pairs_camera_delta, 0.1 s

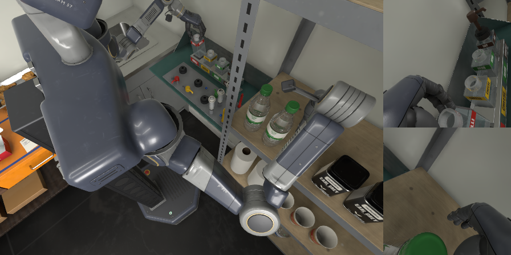R 348 -32 580, 6 49 87, 58 -73 36, 96, tips 15 -12 123, 21 106 124, 4 106 125, -13 107 122, -28 104 102. L 28 -491 1031, 21 48 85, -97 -3 26, 28, tips 15 -24 124, 24 -65 125, 6 -67 125, -10 -43 56, -22 -42 51. Base. Camera 1744, -7 -48 -87

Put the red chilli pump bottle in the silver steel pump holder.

R: position x=+0 y=+0 z=+0 rotation rx=+0.0 ry=+0.0 rz=+0.1 | L: position x=+0 y=+2 z=+3 rotation rx=+0.0 ry=-0.3 rz=-0.4 grip=-15 thumb thumb_x=+1 thumb_y=-20 thumb_z=-5 index index_x=-2 index_y=+9 index_z=-3 middle middle_x=+0 middle_y=+10 middle_z=-4 ring ring_x=+0 ring_y=+0 ring_z=+0 little little_x=+1 little_y=+1 little_z=+1 | base forward=+0 left=+0 turn_left=+0.0
